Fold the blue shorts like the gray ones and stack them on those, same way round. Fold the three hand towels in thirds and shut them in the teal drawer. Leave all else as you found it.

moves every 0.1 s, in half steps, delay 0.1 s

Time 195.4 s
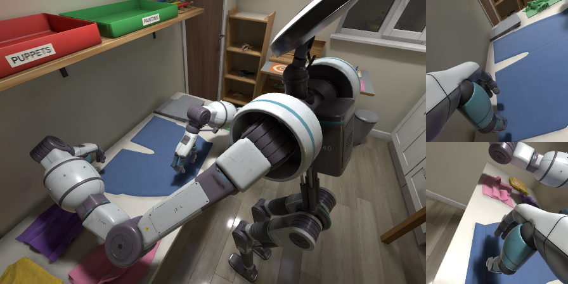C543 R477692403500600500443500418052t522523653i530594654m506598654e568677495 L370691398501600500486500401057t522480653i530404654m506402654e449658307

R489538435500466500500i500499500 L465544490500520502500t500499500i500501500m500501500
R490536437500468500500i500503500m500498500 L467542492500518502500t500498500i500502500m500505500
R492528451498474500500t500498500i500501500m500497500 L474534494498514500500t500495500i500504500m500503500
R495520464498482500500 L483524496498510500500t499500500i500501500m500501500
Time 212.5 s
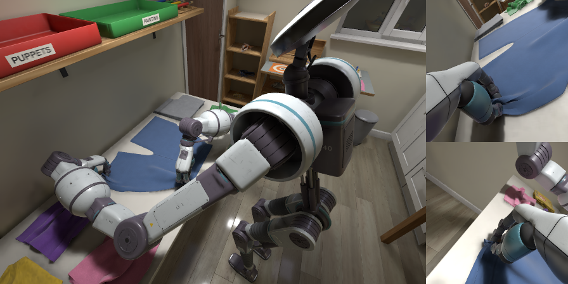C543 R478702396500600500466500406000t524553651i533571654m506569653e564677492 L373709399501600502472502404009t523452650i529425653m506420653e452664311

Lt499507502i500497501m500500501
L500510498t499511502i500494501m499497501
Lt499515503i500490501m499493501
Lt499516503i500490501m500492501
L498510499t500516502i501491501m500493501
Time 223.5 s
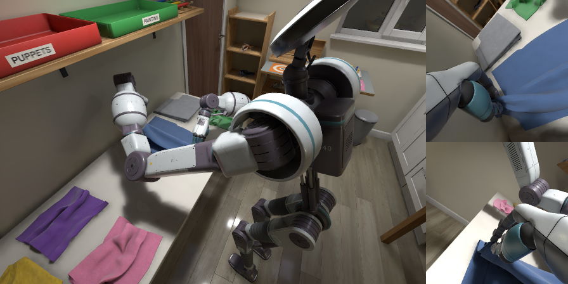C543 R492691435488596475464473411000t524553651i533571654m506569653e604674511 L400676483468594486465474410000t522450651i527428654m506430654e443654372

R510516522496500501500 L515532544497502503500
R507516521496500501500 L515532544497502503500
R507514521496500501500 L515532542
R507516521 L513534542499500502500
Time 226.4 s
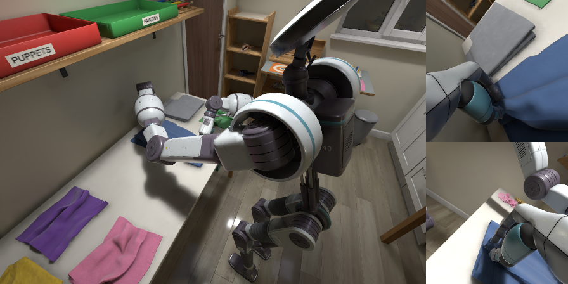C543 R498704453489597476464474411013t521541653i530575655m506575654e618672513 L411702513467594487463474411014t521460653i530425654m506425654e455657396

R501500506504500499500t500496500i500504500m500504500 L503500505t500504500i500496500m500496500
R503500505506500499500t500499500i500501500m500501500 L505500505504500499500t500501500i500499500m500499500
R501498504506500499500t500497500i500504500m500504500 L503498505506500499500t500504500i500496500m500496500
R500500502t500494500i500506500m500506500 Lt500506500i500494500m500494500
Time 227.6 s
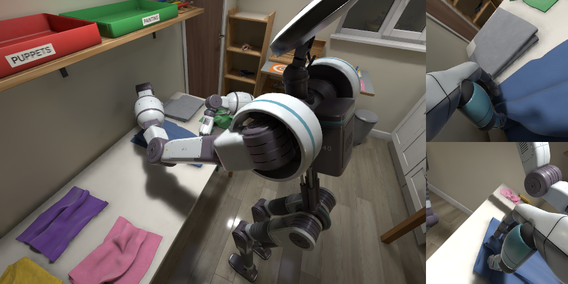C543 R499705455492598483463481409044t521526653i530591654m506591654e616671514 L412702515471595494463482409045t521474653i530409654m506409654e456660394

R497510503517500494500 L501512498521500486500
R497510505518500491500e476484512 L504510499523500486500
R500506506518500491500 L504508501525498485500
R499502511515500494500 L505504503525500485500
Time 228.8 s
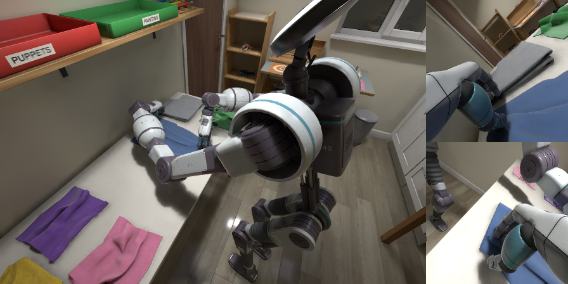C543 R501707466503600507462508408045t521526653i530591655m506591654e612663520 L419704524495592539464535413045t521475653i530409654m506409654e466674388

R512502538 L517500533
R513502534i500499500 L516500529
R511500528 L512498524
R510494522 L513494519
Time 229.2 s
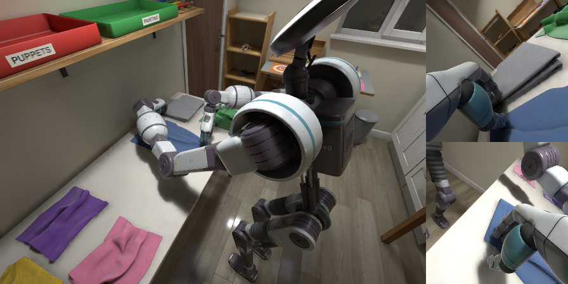C543 R504707473503600508462508408045t521526653i530591655m506591654e615661521 L422704530495592539464535413045t521475653i530409654m506409654e467673392

R509486518 L513484517
R510474516 L512474514
R512468514 L511468510
R511460510 L510462508
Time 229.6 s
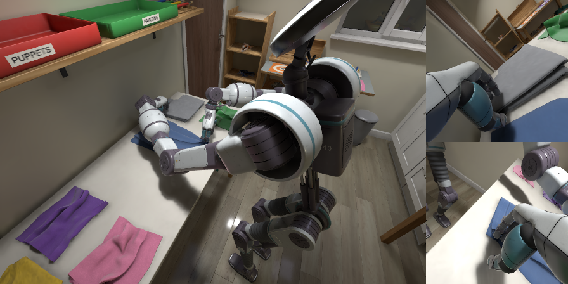C543 R506703477503600508462508408044t521525653i530590654m506591654e618658523 L425700534495592539464535413045t521475653i530409654m506409654e467671395

R510458508 L510458506
R507462504 L507462504
R504474501 L504474501
R502486500 L502486500
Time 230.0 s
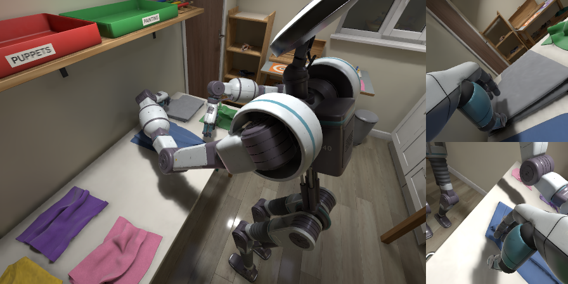C543 R508695479503600508462509408044t521525653i530590654m506591654e619655525 L426692535495592539464535413045t521475653i530409654m506409654e466670395

hold
hold
hold
hold
R488500495 L498500484500500498500
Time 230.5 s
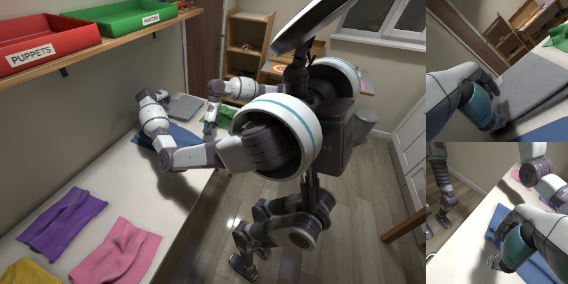C543 R508694479503600508462509408044t521525653i530590654m506591654e619655525 L427691535495592539464535413045t521475653i530409654m506409654e466670395

R477500489 L494500468497502497500
R463500485502502500500 L489502449497504495500
R454502483 L489498439497506495500
R450502482502502500500 L489502433494504493500
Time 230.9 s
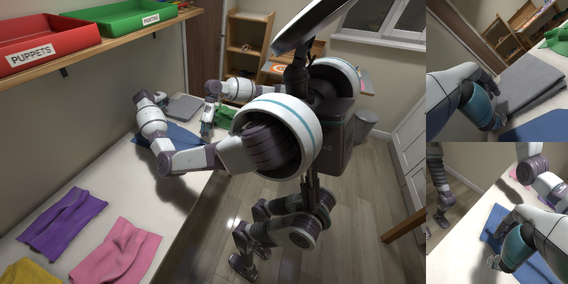C543 R503694477503600508462509408044t521525653i530590654m506591654e614656525 L425691527498593537464534413045t522475653i530409654m506409654e465671391

R450502482 L493500434494504493500
R449502484502502500500 L494500436494506493500
R449504484 L494500437494506493500
R447502487500502502500 L497502439494506493500
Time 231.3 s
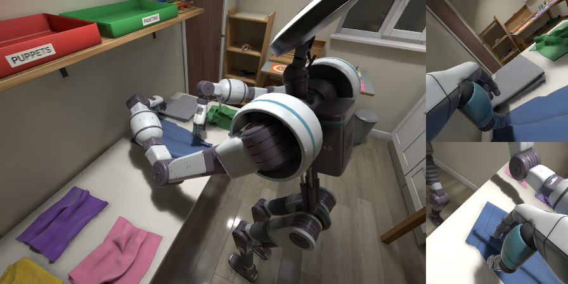C543 R492695473505599509461510409044t521525653i530590654m506591654e602658523 L424691514502594534462532413045t522475653i530409654m506409654e462674381

R444504490500504502500 L498504436494504493500
R438506491e444500490 L504506435
R433512490 L507514430
R430518493 L511524431
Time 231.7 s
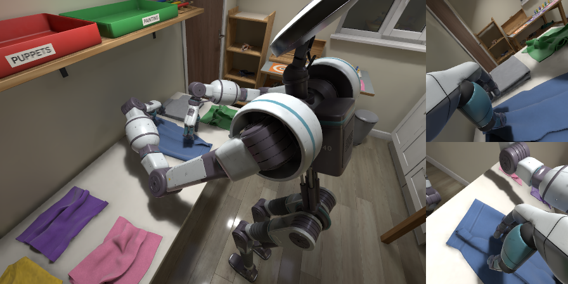C543 R478696471505599509459510409044t521525653i530590654m506591654e588659519 L425692498506595531461531413045t522475653i530409654m506409654e461678367

R433522495 L510530433
R447528495 L507536447
R463532493 L502538460
R482534492 L500536477
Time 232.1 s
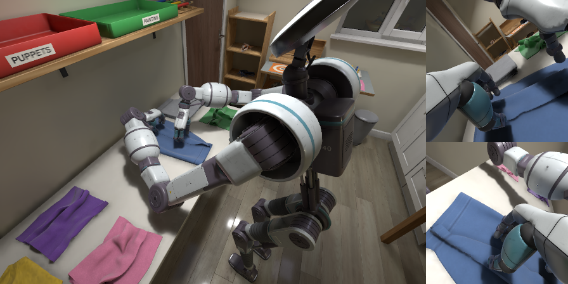C543 R467701470505599509459510409044t521525653i530590654m506591654e579660516 L426698487506595531461531413045t522475653i530409654m506409654e463682357

R492530494 L499530490
R500518498 L500516498
R500506500 L500506500
hold
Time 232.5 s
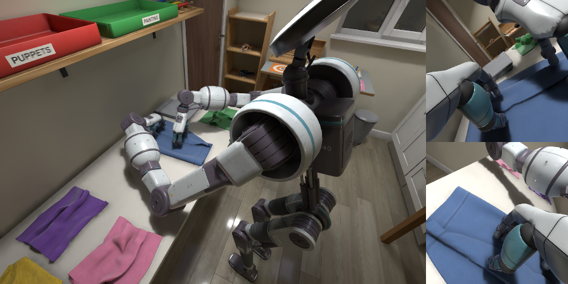C543 R466706469504599509459510409044t521525653i530590654m506591654e577663514 L426703485506595531461531413045t522475653i530409654m506409654e465684354

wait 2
L500502500
R500502500
hold
R500504500
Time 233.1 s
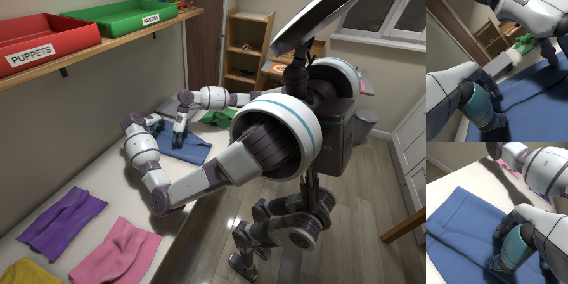C543 R466706469504599509459510409044t521525653i530590654m506591654e577663513 L426704485506595531461531413045t522475653i530409654m506409654e465684354

hold
L500502502
R500502500
hold
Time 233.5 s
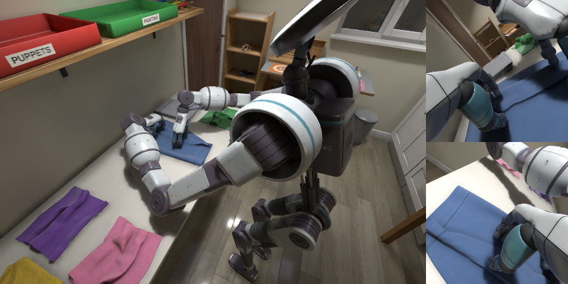C543 R466707469504599509459510409044t521525653i530590654m506591654e577663513 L426704485506595531461531413045t522475653i530409654m506409654e465684355

R500504500
hold
R500502500 L500502500
R500502502
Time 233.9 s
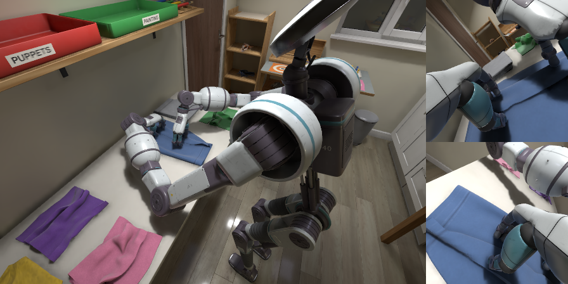C543 R466707469504599509459510409044t521525653i530590654m506591654e578663513 L426704485506595531461531413045t522475653i530409654m506409654e465684355

hold
hold
hold
Rt500497500i500503500m500503500 Lt500503500i500497500m500497500
R502500501 L501500504
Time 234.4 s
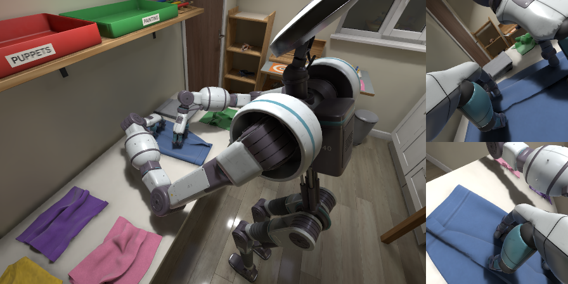C543 R466708469504599509459510409044t521525653i530590654m506591654e578663513 L426704485506595531461531413045t522475653i530409654m506409654e465684355

R503502505t500497500i500504500 L503500505t500504500i500497500m500497500
R504502507t501496500i500504500m500503500 L504498507t500504500i500497500m500497500
R502502508 L503498505i500497500
R501500506t500495500i500504500m500505500 L501498506t500504500i500495500m500496500
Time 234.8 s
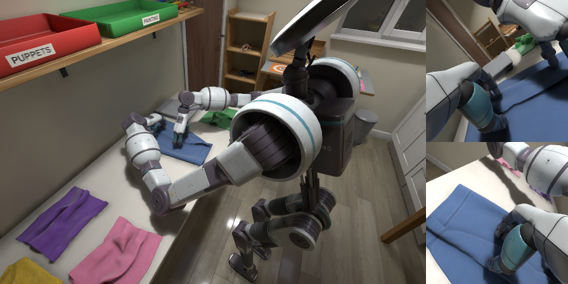C543 R466708470504599509459510409053t521521653i530595655m506595654e578663514 L427704487506595531461531413053t521479653i530405654m506405654e465684355

R501502506t500498500i500502500m500502500 L501500506t500502500i500498500m500498500
R503502505t500495500i500504500m500504500 L501500506t500505500i500495500m500495500
R504502507t500498500i500502500m500502500 L503498505t500502500i500498500m500498500
R504500507t500495500i500505500m500505500 L503498505t500505500i500495500m500495500
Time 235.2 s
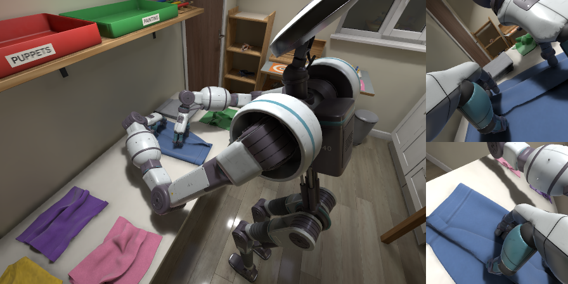C543 R467708471504599509459510409062t521517653i530599655m505600654e579663514 L427704488506595531461531413063t521484653i530400654m506400654e465684357

R501500506t500498500i500502500m500502500 L503498505t500502500i500499500m500499500
R501502506t500495500i500504500m500504500 L501500506t500505500i500496500m500495500
R501502506t500498500i500502500m500502500 L501498506t500502500i500499500m500498500
R504502507t500495500i500505500m500505500 L501498506t500505500i500495500m500495500
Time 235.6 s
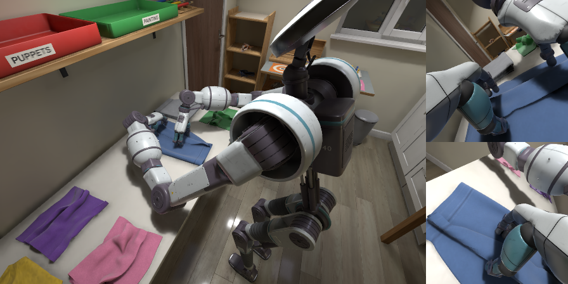C543 R467708472504599509459510409069t521513653i530603655m505603654e580663514 L428703489506595531461531413069t521487653i530397654m506397654e465684357

R504502507t500498500i500502500m500502500 L503498505t500502500i500498500m500499500
R504500507t500495500i500505500m500505500 L503500505t500505500i500495500m500496500
R501500506t500498500i500502500m501502501 L502498508t500502500i500498500m500498500
R501500506t500495500i500506500m501506501 L502498508t500505500i500495500m500495500
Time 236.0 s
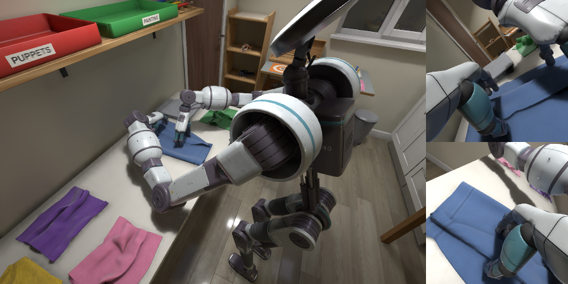C543 R468708474504599509459510409078t521509653i530608655m505608654e581663515 L428703490506595531461531413077t521491653i530393654m506394654e465684358

R503502505t500497500i500503500m501503500 L501498506t500502500i500498500m500498500
R503502505t500494500i500506500m500506500 L503500505t501505500i500496500m500495500
R503502505t500497500i500503500m500503500 L503498505t501502500i500498500m500498500
R501500506t500495500i500506500m500506500 L504498507t500505500i500495500m500495500
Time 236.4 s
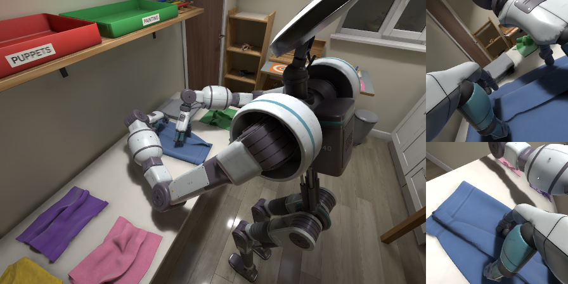C543 R468708475504600509459510409088t521504653i530613655m506613655e581663515 L429703491506595531461531413085t521495653i530389655m505389654e465683359

R501500506 L501498506t500502500i500498500m500498500
R503500505t500494500i499507500m500507500 L501500506t500505500i500495500m500495500
R503502505t500497500 L501500506t500502500i500498500m500498500
R501500506t500495500i500507499m500508500 L503498505t500505500i500495500m500495500
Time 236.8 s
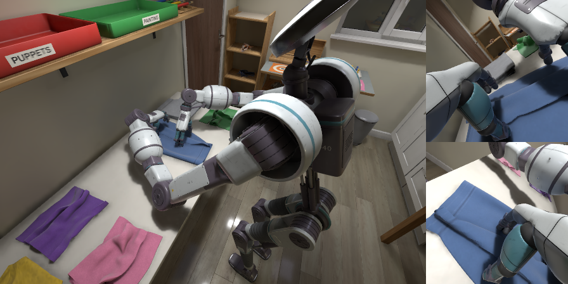C543 R469708476504600509459510409101t521498653i529621655m506620655e582662516 L429703493506595531461531413095t521500653i530384655m505384654e465683360

R501500504t500493500i500509499m500510499 L503498503t500507500i500493500m500493500
Rt501493500i500509499m500511499 L500500502t500510500m500490500
R500502500i500506499 Lt500507500i499493500
hold
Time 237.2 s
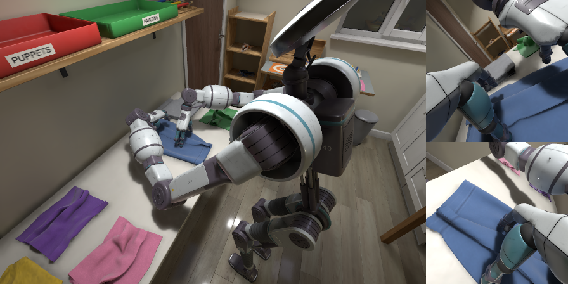C543 R469708477504600509459510409118t521491653i529630653m506630654e583662516 L430702493506595531461531413113t521509653i530376655m505375655e465683361

Ri501500500
Ri500498501m500501500
Rm500500501 Li500501500
Ri500499501m500499501 L500500500
Ri500498501m500498501
